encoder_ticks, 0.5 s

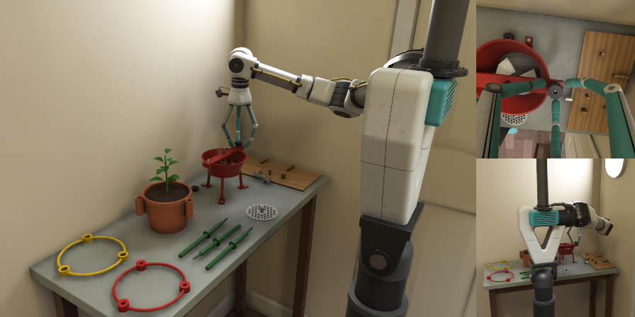R joints 56 48 -43 85 65 -106 139, 620 -421 976, 0 0 -100, -41 -91 0, 39, tips 0 -26 199, 22 13 199, -23 13 199. Torso joints 430. Base. Camera -114 751 1488, 49 -78 -38, -84 -54 2
2687,2590,1556,3018,2784,837,3629,39,0,-26,199,22,13,199,-23,13,199,430,0,0,2048

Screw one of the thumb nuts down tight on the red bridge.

2735,2623,1470,3022,2838,878,2810,40,0,-26,200,23,13,199,-22,13,199,429,0,0,2048
